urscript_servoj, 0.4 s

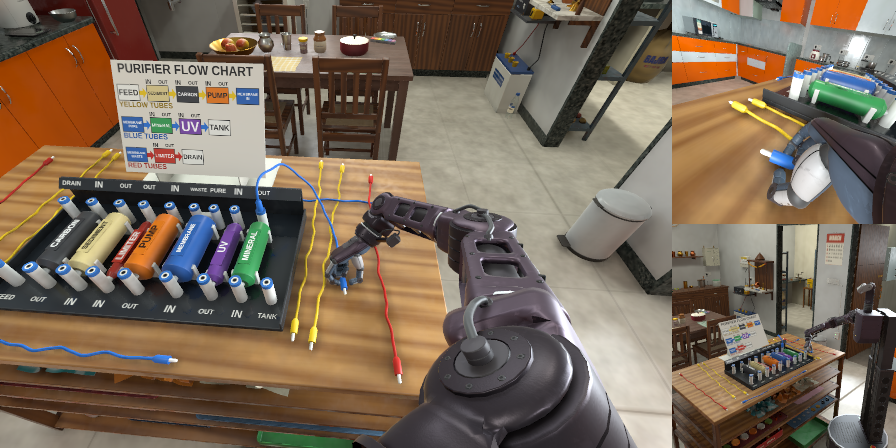R joints 39 58 -60 53 130 -76 -73, 402 -331 0, -37 34 -86, 58 81 7, 9, tips 14 24 91, 14 55 92, 6 36 61, -9 34 55, -18 33 50. Torso joints 753. Base. Head -41 46. Camera 112 -56 615, 53 -45 -72, -65 -76 0
servoj([0.6772, 1.0058, -1.0527, 0.9236, 2.2658, -1.3286, -1.2808])
rq_move(225)
set_thumb([0.014, 0.024, 0.091])
set_index([0.014, 0.055, 0.092])
set_middle([0.006, 0.036, 0.061])
set_ring([-0.009, 0.034, 0.055])
set_little([-0.018, 0.033, 0.050])
set_torso([0.753])
set_base([0.000, 0.000, 0.0000])
set_head([-0.7102, 0.7980])

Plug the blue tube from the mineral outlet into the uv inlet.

servoj([0.6764, 1.0034, -1.0539, 0.9213, 2.2646, -1.3287, -1.2818])
rq_move(236)
set_thumb([0.014, 0.028, 0.091])
set_index([0.014, 0.057, 0.092])
set_middle([0.006, 0.036, 0.062])
